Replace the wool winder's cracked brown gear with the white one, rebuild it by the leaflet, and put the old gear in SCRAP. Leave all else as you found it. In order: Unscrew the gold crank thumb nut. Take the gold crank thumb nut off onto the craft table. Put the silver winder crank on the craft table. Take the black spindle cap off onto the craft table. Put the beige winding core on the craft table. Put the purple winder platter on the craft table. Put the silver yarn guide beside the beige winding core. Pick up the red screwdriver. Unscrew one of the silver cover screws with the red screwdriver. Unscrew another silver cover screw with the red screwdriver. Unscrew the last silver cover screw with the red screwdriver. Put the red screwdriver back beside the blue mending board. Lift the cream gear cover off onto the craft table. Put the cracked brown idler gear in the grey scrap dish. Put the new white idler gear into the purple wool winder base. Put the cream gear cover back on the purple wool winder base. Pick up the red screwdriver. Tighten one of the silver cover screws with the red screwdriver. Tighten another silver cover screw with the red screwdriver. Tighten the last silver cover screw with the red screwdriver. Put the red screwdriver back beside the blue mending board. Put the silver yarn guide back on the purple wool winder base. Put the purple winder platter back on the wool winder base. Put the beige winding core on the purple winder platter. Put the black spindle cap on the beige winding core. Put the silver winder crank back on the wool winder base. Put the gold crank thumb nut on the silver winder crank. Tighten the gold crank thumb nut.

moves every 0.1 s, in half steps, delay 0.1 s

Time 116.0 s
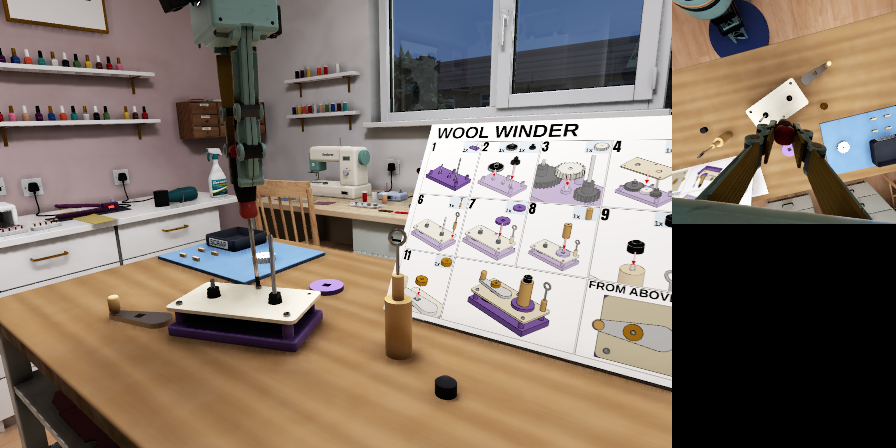C512 R468512399500600500459500591031e441341323

R500500502500582500500
R500500504500582500500
R500500504500582500500
R500500502500582500500
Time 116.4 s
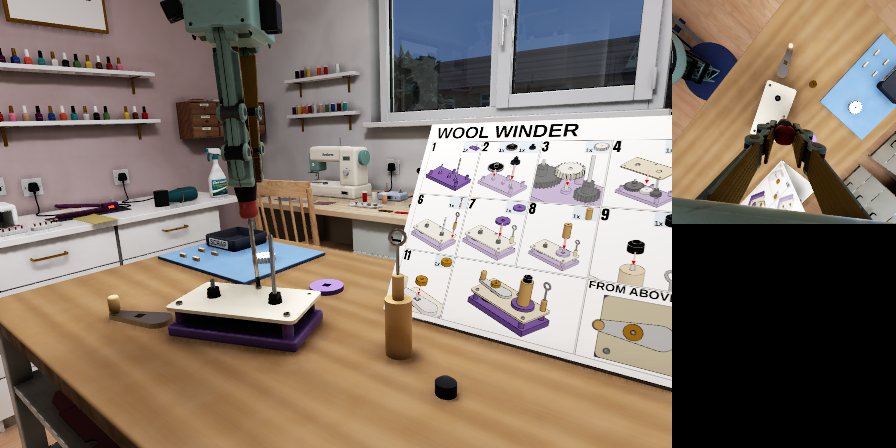C512 R468512399500600500518500598031e441341323

R500500502500582500500
R502498502500582500500
R502498502500582500500
R502500502500582500500
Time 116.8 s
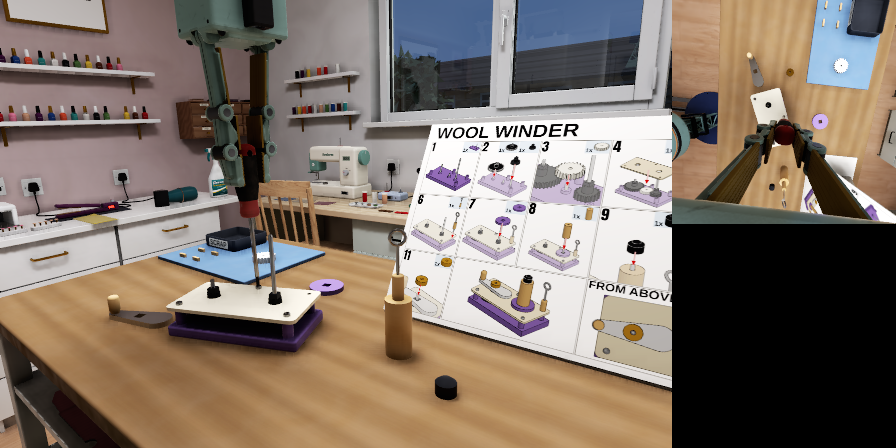C512 R468512400500600500571500570031e441341324

R502500502500582500500
R502500502500582500500
R502500500500582500500
R504500500500582500500
